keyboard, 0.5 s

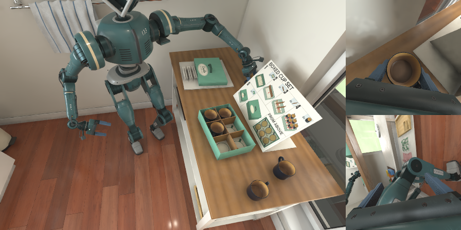R -460 1008 671, 86 50 12, -48 86 -14, 110. L 556 792 924, 46 78 -41, -65 -1 -76, 74. Base. Camera 1616, 0 78 62, 100 0 0

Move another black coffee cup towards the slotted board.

L> a4 r81 w5 x14
